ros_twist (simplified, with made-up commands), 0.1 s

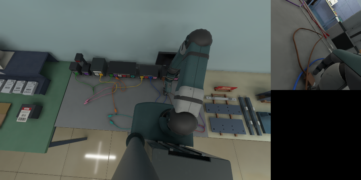R 357 -33 16, -3 18 -98, -99 -14 1, 19, tips 15 23 125, 15 70 126, 6 43 74. Base. Head 9 69. Camera -4 181 903, 36 5 -93, 15 -99 0

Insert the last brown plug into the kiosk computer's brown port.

twist: {linear: {x: 0.002, y: -0.038, z: -0.012}, angular: {x: 0.01, y: -0.01, z: -0.15}}
gripper: {position: 0.019}
thumb: {thumb_x: 0.000, thumb_y: 0.000, thumb_z: 0.000}
index: {index_x: 0.000, index_y: 0.000, index_z: 0.000}
middle: {middle_x: 0.000, middle_y: 0.000, middle_z: 0.000}
cmd_vel: {linear: {x: 0.000, y: 0.000}, angular: {z: 0.00}}
head: {pan: 0.00, tilt: 0.00}
